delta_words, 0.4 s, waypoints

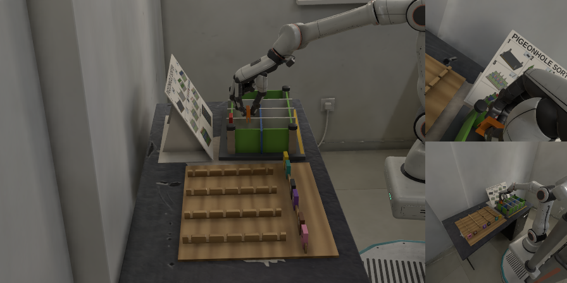R 98 775 1857, -7 100 -2, -100 -7 4, 8, tips 21 52 177, 34 81 179, 8 82 178, -14 61 80, -31 60 72. Base. Camera 941, -1 43 90, 100 3 0

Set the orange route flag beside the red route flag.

R left 42 up 5 away 84 tipaway 1 ccw 2 close 8t501514495i499493498m500495498r500500500l500500500 B500501500
